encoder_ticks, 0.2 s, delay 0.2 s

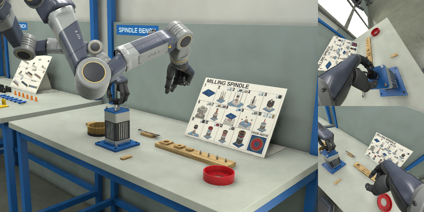R joints 78 41 -57 88 69 -83 -20, 466 -349 1151, -9 33 -94, 97 26 0, 9, tips 15 30 124, 15 65 126, 6 43 74, -10 40 66, -21 39 60. L joints 26 50 -79 71 70 -56 -38, 507 1 1052, 0 1 -100, -29 96 1, 36, tips 15 -21 124, 24 -72 125, 7 -72 126, -10 -41 59, -22 -39 54. Torso joints 843. Base. Camera -478 -1222 1382, 70 68 -22, 70 -71 1
2936,2512,1397,3046,2831,1102,1820,9,15,30,124,15,65,126,6,43,74,-10,40,66,-21,39,60,2343,2616,1154,2861,2844,1413,1620,36,15,-21,124,24,-72,125,7,-72,126,-10,-41,59,-22,-39,54,843,0,0,2048

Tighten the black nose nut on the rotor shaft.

2935,2513,1397,3044,2830,1104,1819,9,16,30,124,15,65,126,6,44,73,-10,40,66,-21,39,59,2345,2489,1168,3010,2321,1375,2315,36,15,-21,124,24,-71,125,7,-72,126,-10,-40,65,-22,-40,57,843,0,0,2048
